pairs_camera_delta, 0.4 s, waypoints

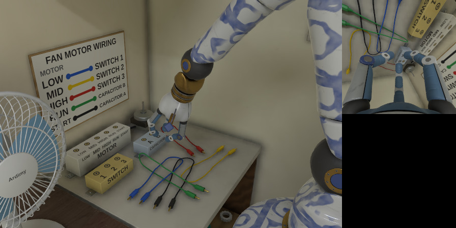R -21 53 865, -32 67 67, -67 -66 33, 25, tips 0 -21 146, 18 11 147, -18 10 146. Base. Camera 586, 0 -89 -45

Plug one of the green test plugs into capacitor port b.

position x=+23 y=+8 z=-12 rotation rx=-12.0 ry=+5.3 rz=-14.6 grip=+1 thumb thumb_x=+0 thumb_y=+0 thumb_z=+0 index index_x=+0 index_y=+0 index_z=+0 middle middle_x=+0 middle_y=+1 middle_z=+0 | base forward=+0 left=+0 turn_left=+0.0
